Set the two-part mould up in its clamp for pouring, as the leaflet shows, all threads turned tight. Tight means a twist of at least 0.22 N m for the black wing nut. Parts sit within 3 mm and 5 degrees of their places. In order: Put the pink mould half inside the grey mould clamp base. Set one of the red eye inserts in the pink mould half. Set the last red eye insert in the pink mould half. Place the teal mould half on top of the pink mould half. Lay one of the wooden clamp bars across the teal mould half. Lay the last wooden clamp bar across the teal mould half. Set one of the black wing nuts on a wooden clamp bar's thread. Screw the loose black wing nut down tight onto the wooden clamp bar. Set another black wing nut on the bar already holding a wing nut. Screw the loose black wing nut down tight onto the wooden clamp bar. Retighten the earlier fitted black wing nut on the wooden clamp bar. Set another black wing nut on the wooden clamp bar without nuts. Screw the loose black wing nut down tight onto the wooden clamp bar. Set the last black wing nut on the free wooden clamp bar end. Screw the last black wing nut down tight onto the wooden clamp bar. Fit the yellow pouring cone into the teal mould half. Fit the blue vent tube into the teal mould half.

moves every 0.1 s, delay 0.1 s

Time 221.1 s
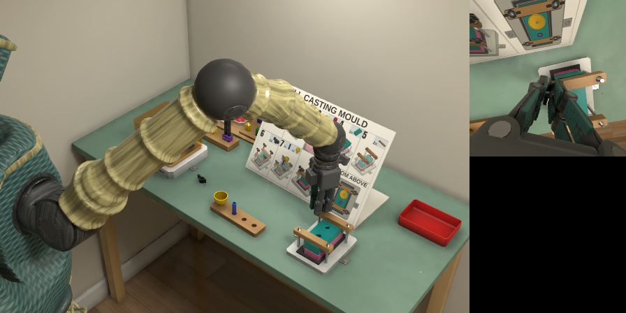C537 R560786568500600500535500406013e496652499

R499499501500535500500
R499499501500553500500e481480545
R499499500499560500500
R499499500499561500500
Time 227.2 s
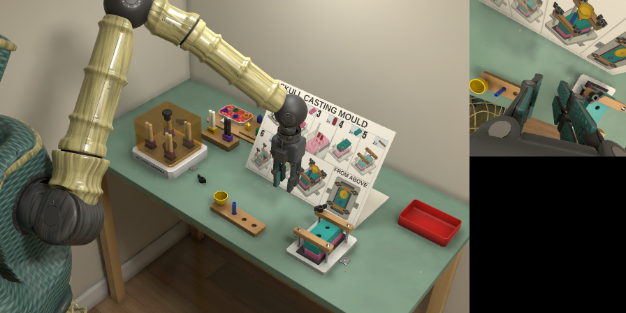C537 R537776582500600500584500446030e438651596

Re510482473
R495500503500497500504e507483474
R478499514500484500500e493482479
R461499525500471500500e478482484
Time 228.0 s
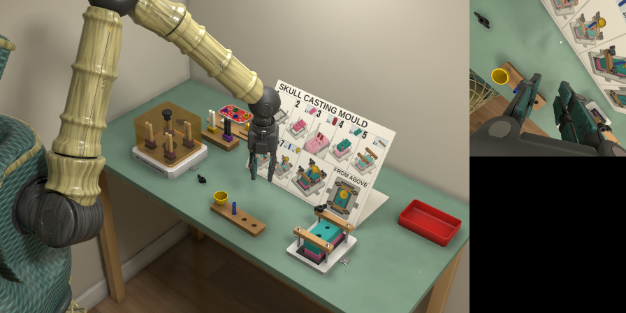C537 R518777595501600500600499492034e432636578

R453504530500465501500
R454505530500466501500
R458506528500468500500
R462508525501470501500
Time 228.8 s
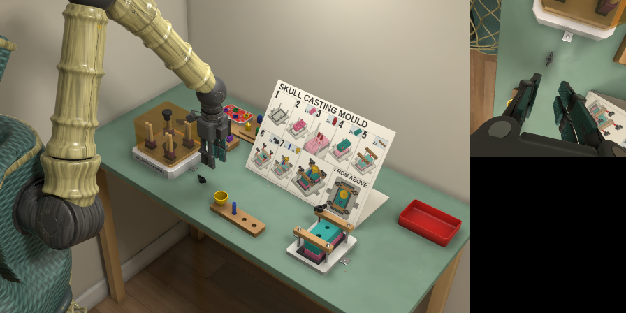C537 R483783617500600500564500577034e423631573

R484520510
R490514506501498501500
R493509504
R496505502
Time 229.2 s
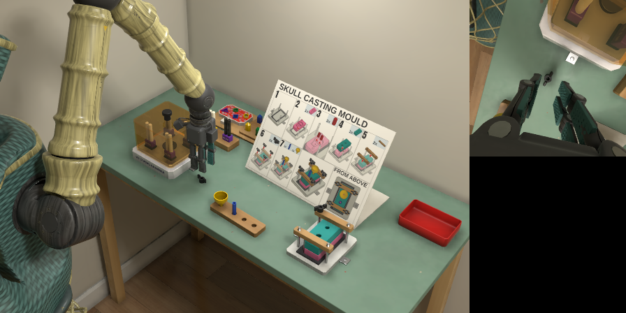C537 R476791622500600500552500585034e425634577

R499502501500500500500
hold
hold
R500504500
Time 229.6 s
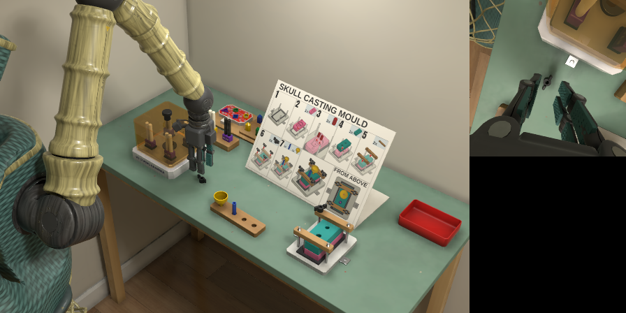C537 R475793623500600500552500585034e426634578

R500510499500499500500
R500518499
R500524499500499500500
R500523500500499500500
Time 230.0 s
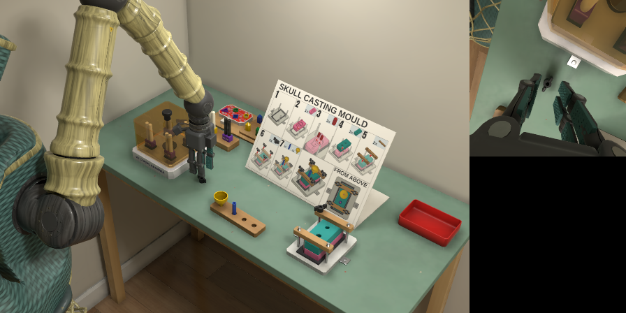C537 R475797622500600500552500586034e428636580

R500518500
R500511500
R499506499
R500502500
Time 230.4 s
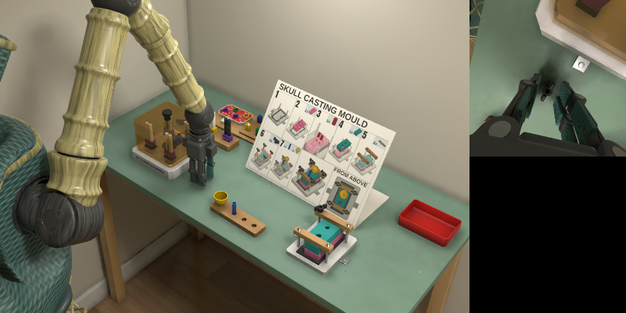C537 R475805622500600500551500586034e433640585

hold
R500500500500500500466
hold
hold
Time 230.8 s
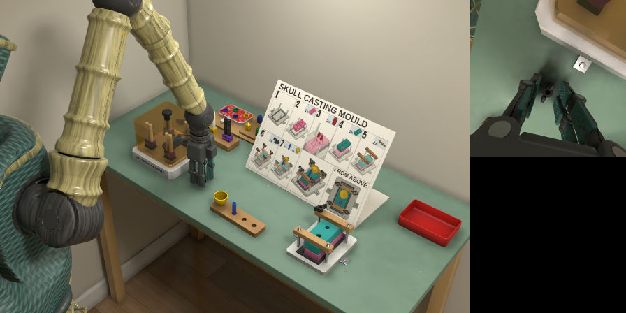C537 R475805622500600500551500586033e434641585

hold
hold
hold
R501495499
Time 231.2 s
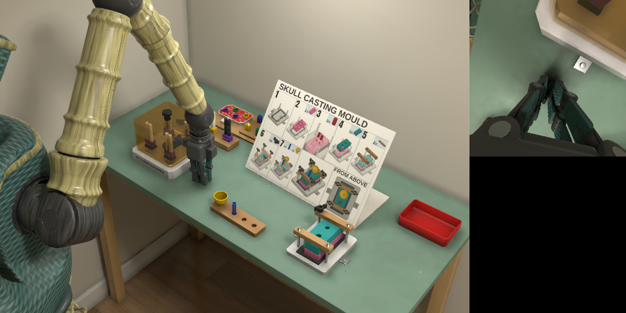C537 R475806622500600500551500586013e434641585

R502490498500499500500
R507483495500496500500
R512478492500494500500e503487479
R519474487500491500500
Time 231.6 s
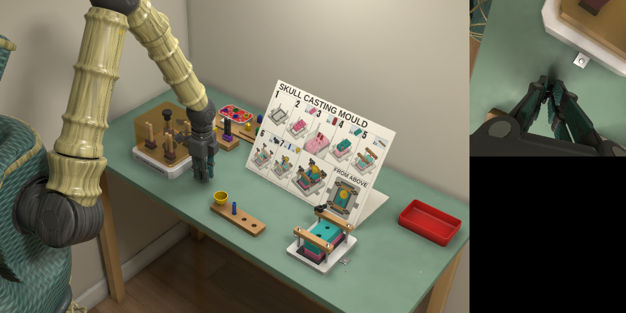C537 R477800621500600500547500588013e433639582

R525475483500489500500
R532478478500487500500
R538483474499485499500
R543486472499483499500
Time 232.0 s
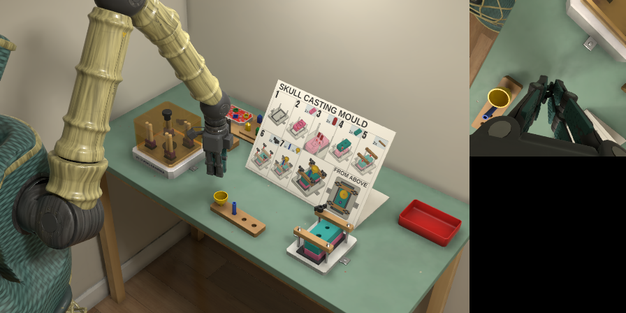C537 R489790613499600500531500595013e439633569

R544487471499482500500
R544488470500482500500
R545489469500482499500
R545489469499482499500e531501462
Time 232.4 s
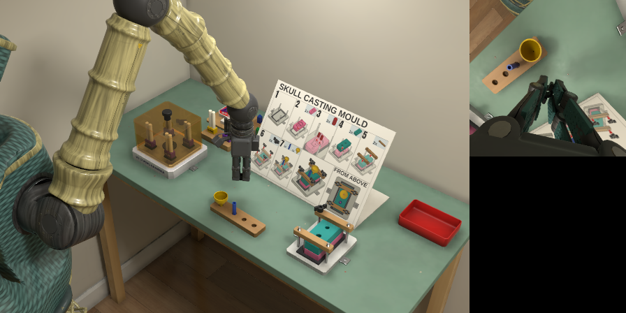C537 R508785600499600501505499600013e452631554

R545489470499482499500e531503461
R545489470500482499500e528504462
R545490470500482499500e526506463
R544489470499482499500e526508462
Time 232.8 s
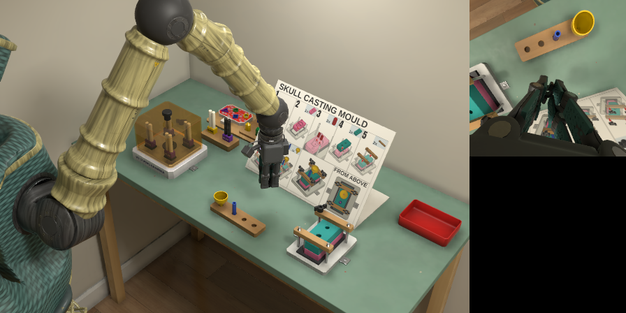C537 R527781587499600501479499598013e466632537

R544490470499482499500e525510462
R545490470500482499500e524511463
R545492470500482500500e524514464
R545494470499482500500
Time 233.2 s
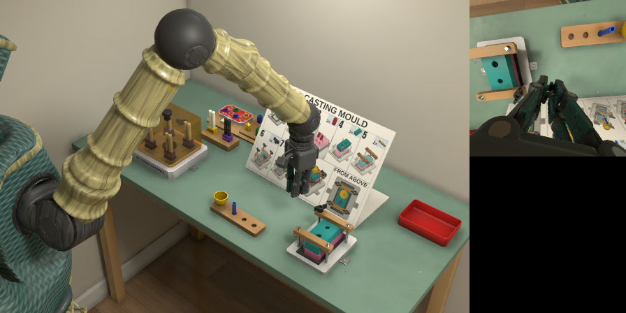C537 R546776574500600500453499588013e477636519

R545497470499482499500e518513483
R544498471500482499500e512508499
R540499474500483499500e510507508
R534502478500487499500e512510503
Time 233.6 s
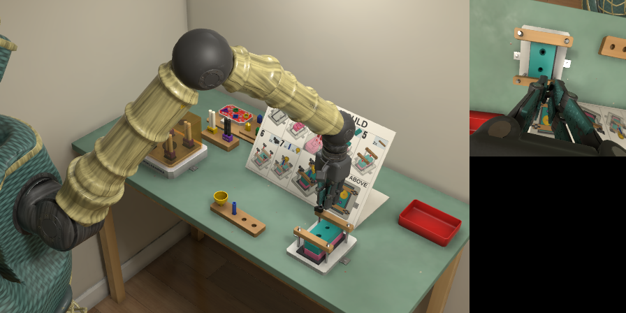C537 R566776561499600500431499573013e485642510

R526506482499491499500e512510503
R518510488e509507509
R511510493e507506510
R505508497500500499500e505505505
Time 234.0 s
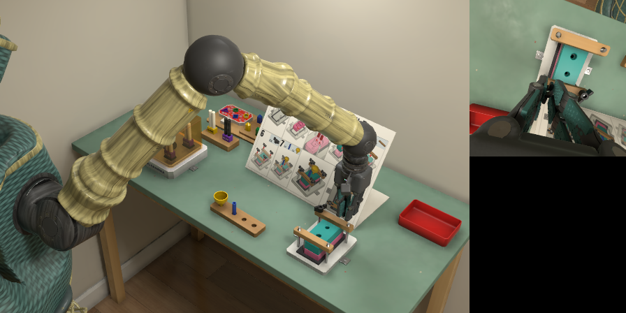C537 R576779554499600500424500565013e490646512

R502503498e503503501
hold
R500501500
hold
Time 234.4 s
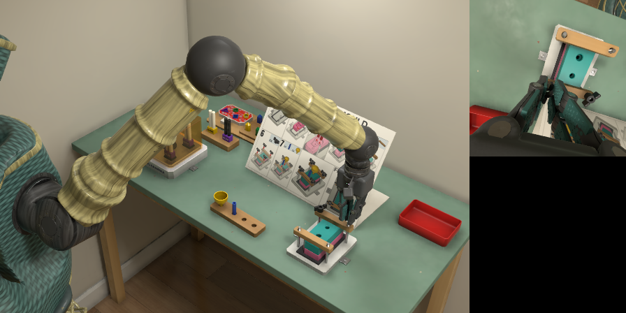C537 R577781553500600500424500565013e492647513

hold
hold
hold
R499502500
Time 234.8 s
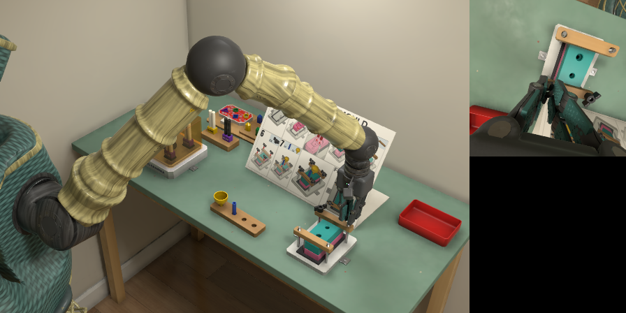C537 R577781553500600500424500565013e492647513

R499505500
R499506500
R499506500
R499505500
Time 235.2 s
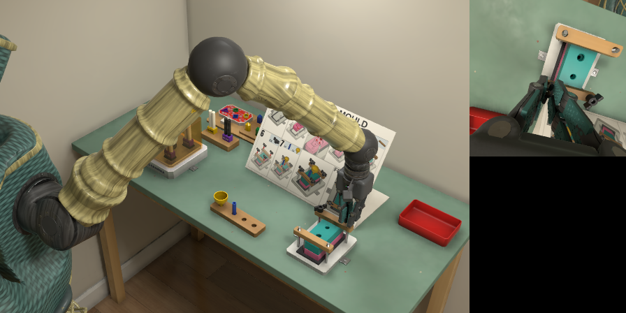C537 R577783553500600500424500565013e493648514

R499505500
R499504500
R500502500
R499501500
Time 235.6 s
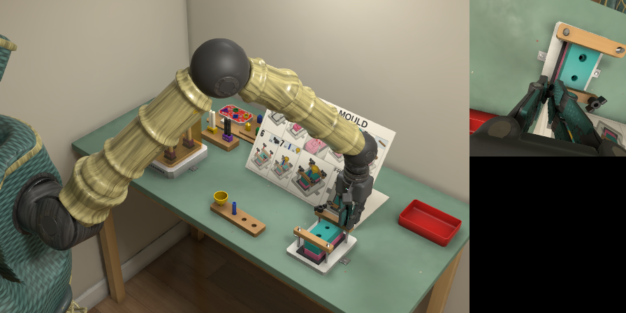C537 R577785553500600500424500565013e494649514

hold
hold
R499500500500524500500
R499500500500548500500
R499500501500557500500
